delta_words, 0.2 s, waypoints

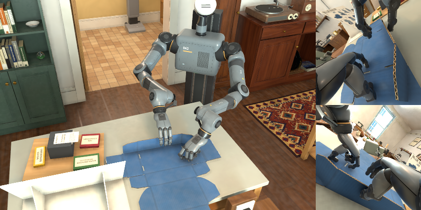R 50 958 1049, 4 96 -27, 18 -27 -95, 47, tips 16 11 124, 26 74 124, 6 75 125, -15 75 121. L 167 1027 1001, -1 100 -1, 80 1 60, 28, tips 17 -16 108, 27 -77 109, 6 -44 75, -13 -40 67. Base. Camera 1829, 1 58 81, 100 -1 0

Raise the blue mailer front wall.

R right 3 down 18 near 22 tipaway 1 close 18t501513499i500500500m500500500r500500500 L right 1 down 9 away 1 tipaway 1 tipright 1 close 3t501498500i500504499m500500499r500500499 B500500500
